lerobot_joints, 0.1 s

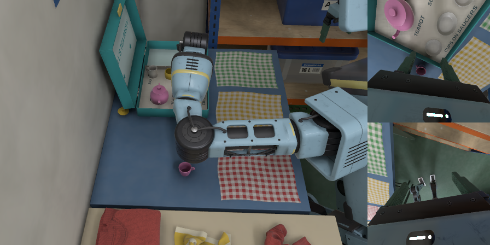R joints 141 36 -85 108 -74 99 -106, 478 -140 166, 0 0 -100, 0 -100 0, 110. L joints 117 73 -69 106 87 -100 19, 499 433 91, 8 3 -100, -23 -97 -5, 63. Torso joints 255. Base. Camera -296 833 948, 60 -28 -75, -43 -90 0
{"right_j1.pos": 141.3, "right_j2.pos": 35.8, "right_j3.pos": -85.4, "right_j4.pos": 107.9, "right_j5.pos": -74.1, "right_j6.pos": 98.8, "right_j7.pos": -106.2, "right_grip.pos": 100, "left_j1.pos": 116.6, "left_j2.pos": 73.0, "left_j3.pos": -68.6, "left_j4.pos": 105.9, "left_j5.pos": 86.5, "left_j6.pos": -99.6, "left_j7.pos": 18.6, "left_grip.pos": 57, "t1.pos": 255.3, "forward.pos": 0.0, "left.pos": 0.0, "turn_left.pos": 0.0}

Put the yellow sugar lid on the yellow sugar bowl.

{"right_j1.pos": 141.3, "right_j2.pos": 35.7, "right_j3.pos": -85.4, "right_j4.pos": 107.9, "right_j5.pos": -74.1, "right_j6.pos": 98.8, "right_j7.pos": -106.1, "right_grip.pos": 100, "left_j1.pos": 116.2, "left_j2.pos": 77.6, "left_j3.pos": -68.2, "left_j4.pos": 110.9, "left_j5.pos": 81.9, "left_j6.pos": -97.9, "left_j7.pos": 13.2, "left_grip.pos": 55, "t1.pos": 255.3, "forward.pos": -0.1, "left.pos": 0.0, "turn_left.pos": 0.0}
